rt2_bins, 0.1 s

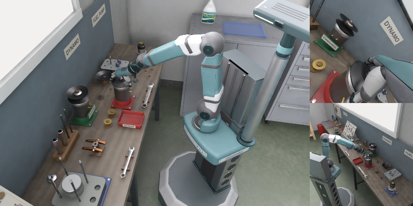R 366 -388 140, 1 -18 -98, 70 -70 13, 96, tips 15 -5 124, 21 111 120, 4 106 125. Base. Camera 667 636 986, -32 -65 -68, -90 44 1

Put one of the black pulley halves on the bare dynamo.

0 128 128 128 128 128 128 7 130 122 127 129 134 126 127 136 127 128 128 128
